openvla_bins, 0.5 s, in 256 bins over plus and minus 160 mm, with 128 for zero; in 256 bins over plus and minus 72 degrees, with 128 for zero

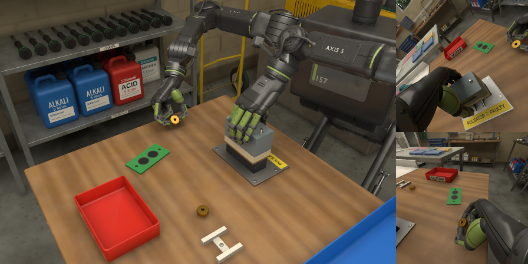R -65 -22 1031, 34 94 7, -82 34 -46, 11, tips 17 28 107, 18 63 108, 6 44 65, -10 43 57, -21 41 52. L 123 -10 875, 1 80 60, 82 -35 46, 78, tips 15 -1 125, 21 -93 126, 4 -93 125, -13 -94 122, -28 -95 107. Base. Camera 1416, 0 -80 -60

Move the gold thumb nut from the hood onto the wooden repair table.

128 133 131 128 128 128 0 128 128 128 128 128 128 128 128 128 128 128 128 128 128 128 128 128 127 128 128 128 207 128 128 128 128 128 128 128 128 128 128 128 128 128 128 128 128 128 128
